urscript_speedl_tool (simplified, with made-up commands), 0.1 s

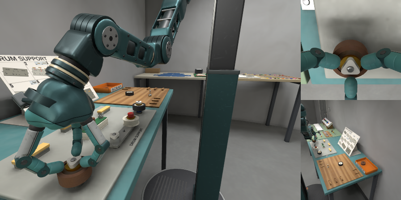R -145 190 226, 0 100 0, 69 0 72, 32, tips 0 -25 137, 21 12 136, -21 12 136. Base. Camera 234, 0 28 96, 100 1 0

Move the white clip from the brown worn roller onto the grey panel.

speedl(in_tool([0.000, 0.000, 0.000, 0.00, 0.00, 0.00]), a=5)
rq_move(202)
set_thumb([0.000, 0.019, 0.005])
set_index([-0.009, -0.007, 0.000])
set_middle([0.011, -0.005, 0.000])
set_base([0.000, 0.000, 0.00])
